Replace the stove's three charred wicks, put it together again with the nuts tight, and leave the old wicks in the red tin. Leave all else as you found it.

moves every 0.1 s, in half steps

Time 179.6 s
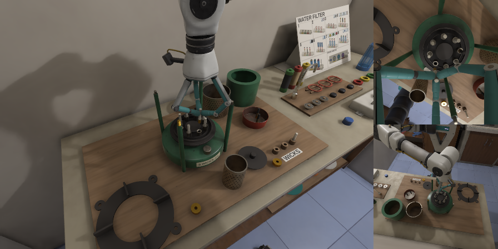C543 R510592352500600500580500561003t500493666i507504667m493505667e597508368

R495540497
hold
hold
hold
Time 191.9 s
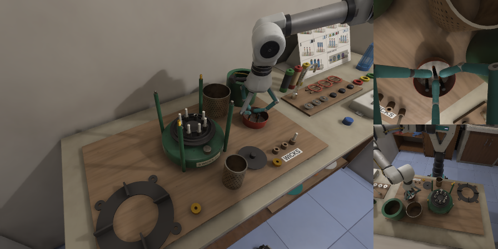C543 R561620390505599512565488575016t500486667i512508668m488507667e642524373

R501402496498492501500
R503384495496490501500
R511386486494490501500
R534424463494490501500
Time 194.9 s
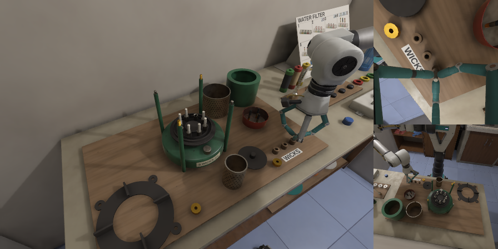C543 R591625359500600500549500587008t500490667i509505667m491506667e676529361

Rt500505500i496498500m504497500
Rt500500499i499500500m500499500
Rt500502498i496498497m504498497
Rt500505496i493496495m507496495
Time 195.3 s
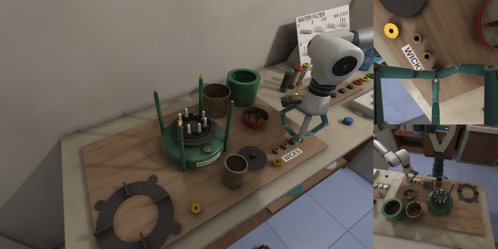C543 R591625359500600500549500587005t500491667i508504667m492505667e676529361

Rt500507495i491495494m509495494
hold
Rt500506497
hold
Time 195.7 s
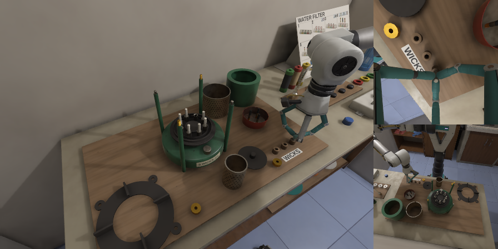C543 R591625359500600500549500587003t500493666i507504666m492504666e676529361

hold
R499492498
R499488498
R499478498
R499470498
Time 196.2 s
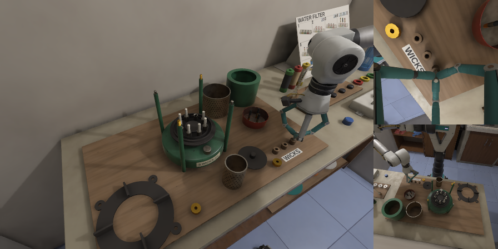C543 R591624359500600500549500587003t500493666i507504666m492504666e677529360

R499460498502498500500e510484492
R492452498500496498500
R467438502500494498500
R437428506500494500500
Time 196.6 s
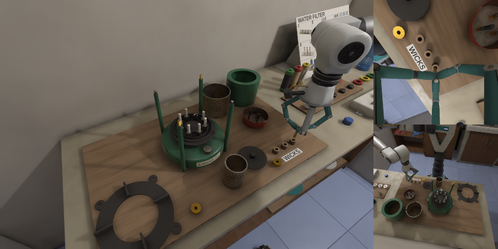C543 R590616359500600500547500588003t500493666i507504666m492504666e676525361

R413422510500494500500
R401424509500494500500
R397424510500494500500
R395424510500494500500e409454528
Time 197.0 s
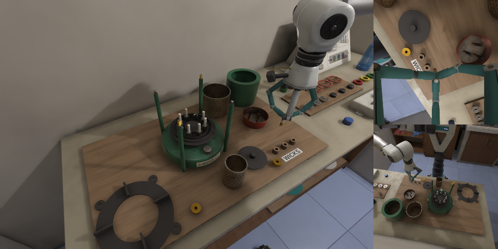C543 R574603361500600500544500590003t500493666i507504666m492504666e661518367

R396422512500494500500
R396422512500492500500
R396422512
R397424510502494500500
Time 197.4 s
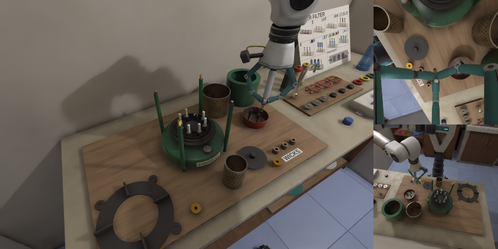C543 R556590364501600499540500591003t500493666i507504666m492504666e643511371

R394428512502494500500
R392438511502492500500t500505498m509496495
R386466512
R382498513500494502500e392496497
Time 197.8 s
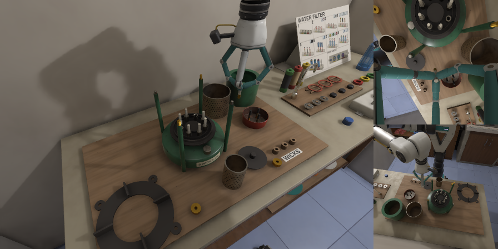C543 R537579366501600500537500593003t500493666i507504667m493505666e625506371

R382526513500494502500e390514496
R383542515501494502500
R392554511502494500500
R405560512502494500500
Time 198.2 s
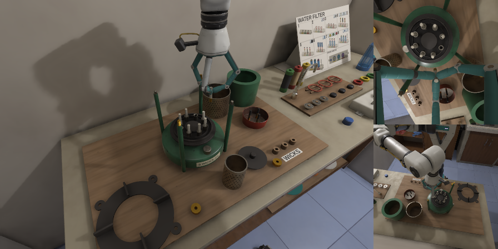C543 R517586369501600499534500594003t500493666i507504667m493505666e605509370

R433560507502494500500
R462552503501494502500
R486534499
hold
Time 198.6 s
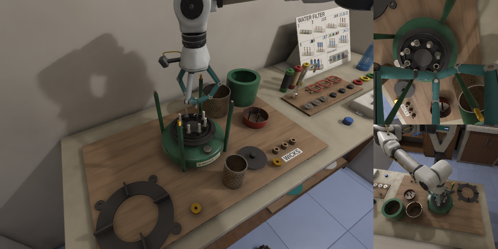C543 R508595370501600500530500595003t500493666i507504667m493505666e596515369

hold
hold
R500504500
R500510502
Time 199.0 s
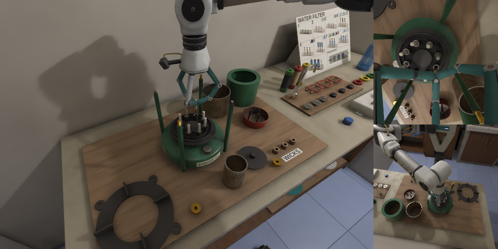C543 R508596370500600500530500595003t500493666i507504667m493505666e597515369

R500514502
R500514500
R500512498
R499512496
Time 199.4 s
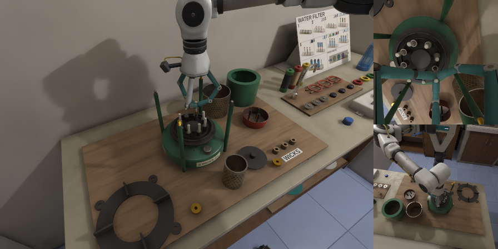C543 R508599371500600500530500595003t500493666i507504667m493505666e597517370

R499514496
R499516494
R499518494
R499522494
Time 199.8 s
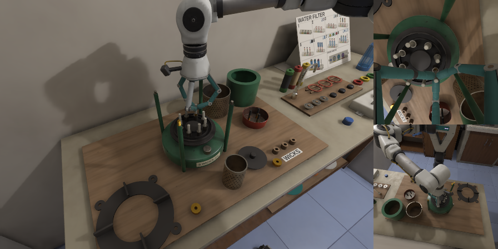C543 R508601371500600500530500595003t500493666i507504666m493505666e596518370

R499524496500498500500
R501522496
R501520496
R501516496
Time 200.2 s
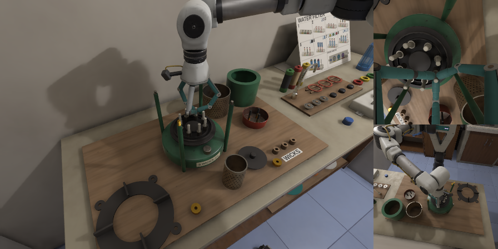C543 R508604370500600500530500596003t500493666i507504666m493505666e596520370

hold
hold
hold
R501508496t500502499i495497498m505498498
R501504496500498498500t500500501i499500500m501500500
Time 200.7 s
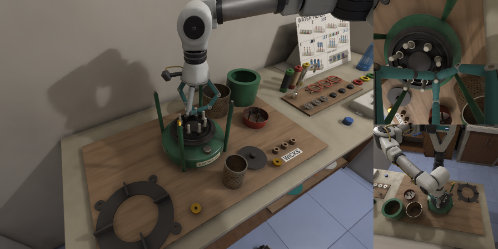C543 R508605370500600500530500596004t500493666i507504666m493505665e596520370

R501500496500496498500t500499500i501500500m499500500
R500494498t500498499i501501500m498501500
R500478498t500498499i502501500m498501500
R501460496t500497500i502501500m498501500
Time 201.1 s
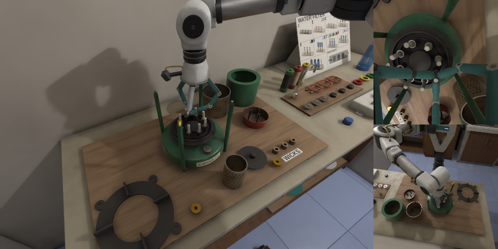C543 R508603370500600500528500596009t500490666i510505666m491506666e596519370

R501436496i502501500m498501500
R499420496500502500500t500497501m498501501e506460493
R499420498500504500500i502501501m498501501e502460492
R499436498t500498501e504470493
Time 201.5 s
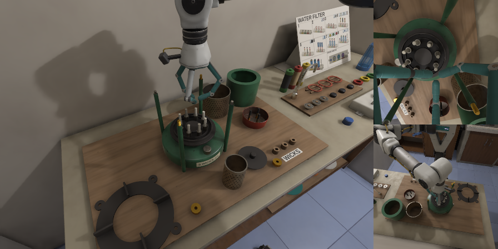C543 R508591370500600500529500596014t500487667i512507667m488507666e597513369

R499460496m499500501e501486496
Re499492498
hold
Rt500499500
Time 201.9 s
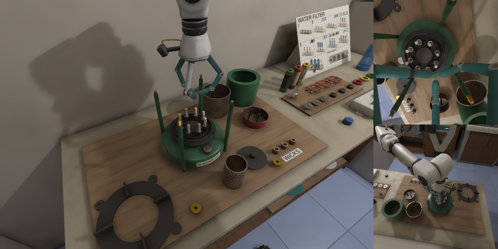C543 R508587370500600500530500596016t500486667i512507667m487507667e597510368

hold
hold
hold
Rt500497504i503502504m497502504
Rt500480519i517510519m483510519
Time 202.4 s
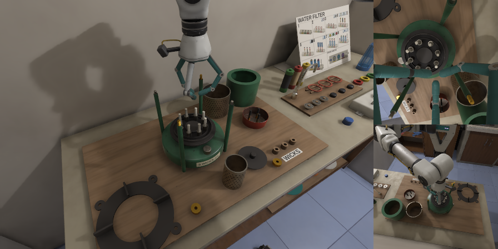C543 R508587370500600500530500596018t500484669i513507668m487508669e597510368

Rt500451531i542525531m458524531
Rt500435524i552530525m448530525
Rt500449509i543525510m458524510
Rt500475500i528516500m473516500
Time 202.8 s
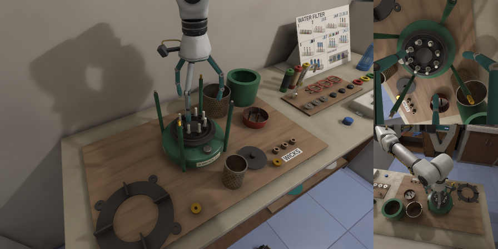C543 R508587370500600500530500596153t500413701i570540701m430541701e597510368

Rt500491499
hold
Rt500498500
R502492492500498500500t500506500i494496500m505497500
R508482483500494500500t500512500i489494500m510494500
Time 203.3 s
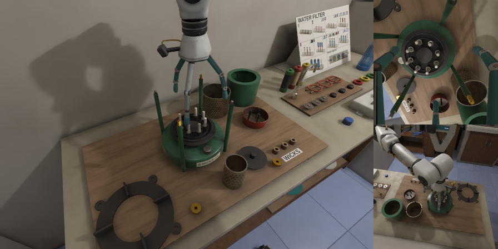C543 R508587370500600500529500596175t500406700i582547699m418547700e597510368

R516464469500492500500t500511500i489494500m510494500
R524446450500490500500t500511500i490494500m509494500
R529432437500488500500t500511500i490494500m510494500
R534424428500488500500t500511500i490494500m510494500
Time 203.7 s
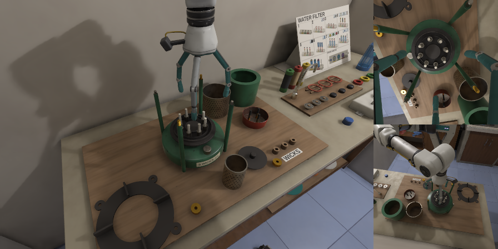C543 R512580363500600500524500597141t500423700i566538699m433539700e601506368

R539424423500488500500t500511500i490494500m510495500
R542430418500488500500t500511500i489494500m510494500
R546456412500488498500t500511500i489494500m510494500
R546492410500488498500t500511500i489494500m510494500e525488500
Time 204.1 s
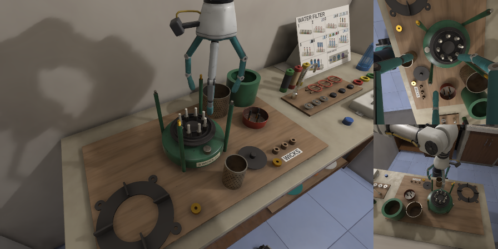C543 R519568350499600501517499599110t500438700i552530699m446531700e606499367

R543532414499488498500t500511500i489494500m510494500e519504505
R538564425498490500500t500511500i490494500m510494500e516520510
R534584434498490500500t500511500i496497500m510494500
R531594440498488500500t500505500i496497500m504498500
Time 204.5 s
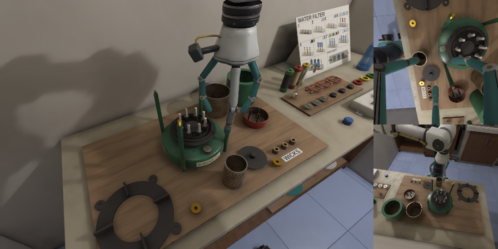C543 R526577337500600501510499599081t500453700i540523699m459523700e609501368

R528592441498488500500i498499500
R528588443500488500500t500505499i492495499m507496499
R524578450500488500500t500502500i498499500m502499500
R519560461500488500500t500505499i494497499m506497499e493526504
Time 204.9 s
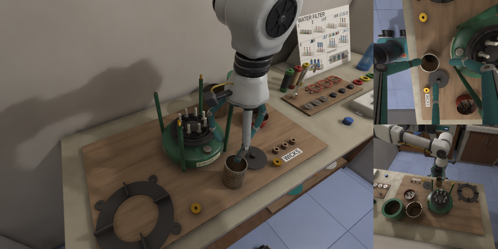C543 R531593327500600501503499600069t500458699i535520699m465520699e607508370

R512538474t500499500i502502500m498501500
R506518485500494500500
R502504492500498500500i504502501
hold
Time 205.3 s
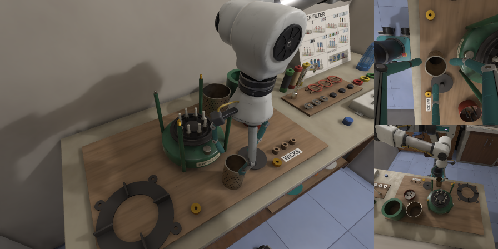C543 R533598324500600500499500600072t500457699i537521699m463521699e606509370

hold
hold
hold
R500512498
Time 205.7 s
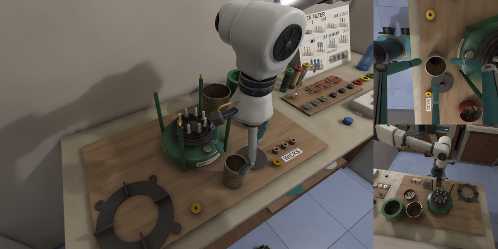C543 R533598324500600500499500600073t500457699i538522700m463521699e606509371

R500528498
R500546498
R500556498
R500554498
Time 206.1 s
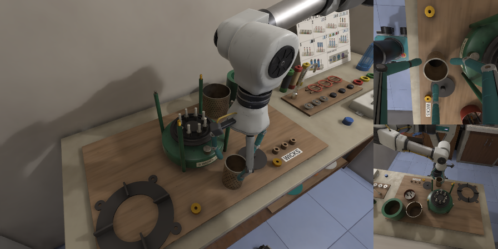C543 R533606324500600500499500600073t500457699i538522700m463521699e606513371

R500546498
R499528498
hold
R499502498500500500500
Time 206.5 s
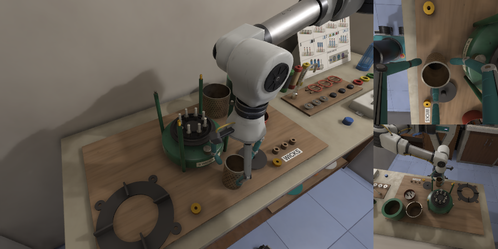C543 R533611324500600500499500600073t500457699i538522700m463521699e605517372

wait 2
Rt500503500i498499500m502499500
Rt500505500i496497500m504498500
Rt500505500i496497500
Rt500505500i496498500m504498500
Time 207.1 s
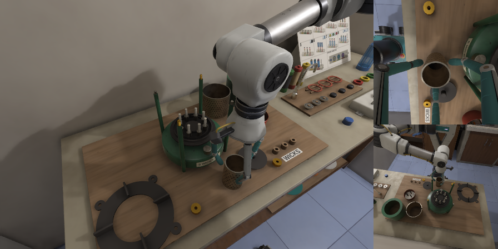C543 R533611324500600500499500600065t500462699i534519700m466520699e605517372

Rt500505500i495498500m504498500
Rt500505500i495498500m504498500
Rt500505500i496497500m504498500
Rt500502500m503498500
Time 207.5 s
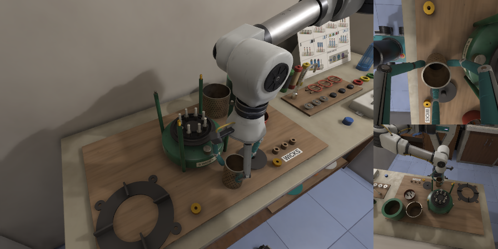C543 R533611324500600500499500600057t500467700i531518700m470518700e605517372

Rt500508498i489493497m510494498
Rt500513497i482489495m517490496
Rt500515496i479488494m519488495
hold
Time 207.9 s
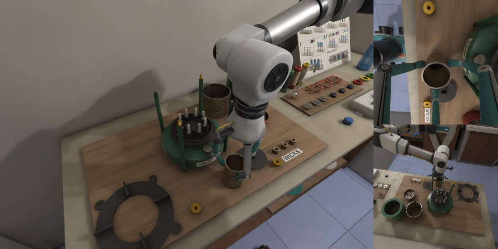C543 R533611324500600500499500600054t500468699i530518699m471517699e605517372

Rm519489495
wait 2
R499480498
R496460501
R489430512e515464495
